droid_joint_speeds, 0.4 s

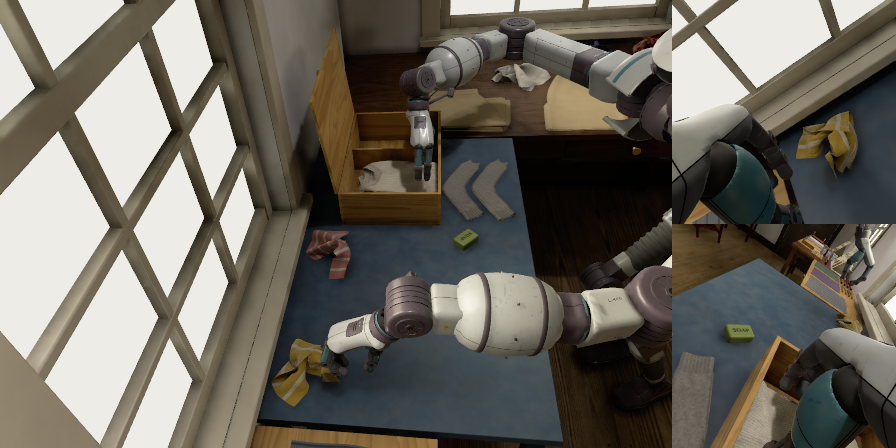R joints 115 80 -78 107 116 -64 -45, 649 -388 130, 0 3 -100, 40 91 3, 68, tips 22 19 154, 30 106 156, 6 109 154. L joints 123 29 -74 48 82 -63 -5, 1055 246 174, 0 0 -100, -92 38 0, 31, tips 21 -32 153, 30 -84 154, 6 -83 155. Torso joints 310. Base. Camera 1153 883 1156, -12 -73 -67, -96 26 -11

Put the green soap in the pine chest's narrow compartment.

[0.20, -0.04, -0.03, 0.17, -0.22, 0.03, 0.59, 0.20, -0.002, -0.041, -0.003, 0.002, 0.024, -0.003, 0.000, 0.018, 0.000, 0.00, -0.01, 0.00, -0.01, 0.00, 0.00, 0.00, 0.74, 0.000, 0.000, 0.000, 0.000, 0.000, 0.000, 0.000, 0.000, 0.000, 0.002, 0.000, 0.000, 0.000]
